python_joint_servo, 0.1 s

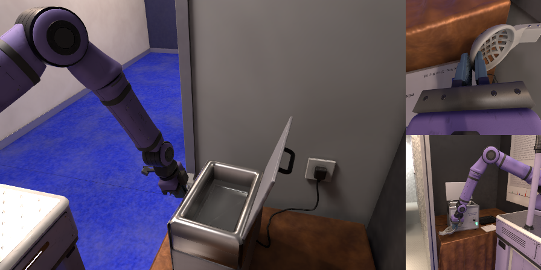R joints -67 59 -6 99 -17 5 81, 561 520 106, 23 22 -95, -4 98 22, 10. Camera 844 -170 775, -24 82 -52, 96 27 -2
arm.servo_j([-1.171, 1.038, -0.110, 1.719, -0.298, 0.084, 1.410])
arm.gripper.move(0.010)

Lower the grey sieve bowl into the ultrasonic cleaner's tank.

arm.servo_j([-1.160, 1.023, -0.095, 1.726, -0.390, 0.093, 1.493])
arm.gripper.move(0.000)
